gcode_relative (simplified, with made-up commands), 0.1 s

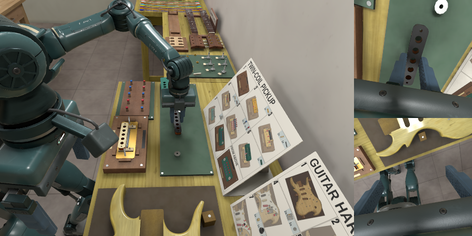R 364 -220 1163, 0 0 -100, 0 -100 0, 110. L 508 216 909, 0 0 -100, 98 18 0, 23. Base. Camera 525 -386 1471, -2 73 -68, 100 7 5

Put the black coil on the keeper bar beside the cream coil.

T2 G91 G1 X-18.2 Y-10.5 Z3.9 A0.0 B0.0 C0.0 S19.1
